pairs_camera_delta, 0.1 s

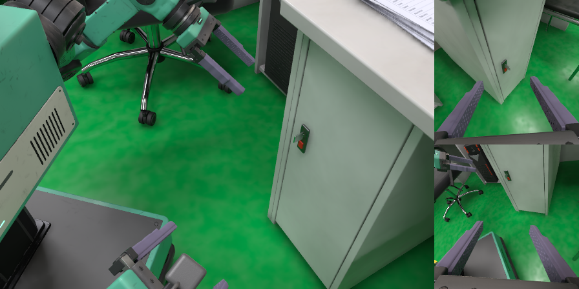R -29 136 486, 29 -14 95, 67 73 -9, 80. L 49 -136 795, 72 59 36, -27 72 -64, 80. Camera 1111, -1 -65 -76

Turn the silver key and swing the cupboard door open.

R: position x=+0 y=+0 z=+0 rotation rx=+0.0 ry=+0.0 rz=+0.0 | L: position x=+12 y=+10 z=-12 rotation rx=-1.5 ry=+4.6 rz=+0.1
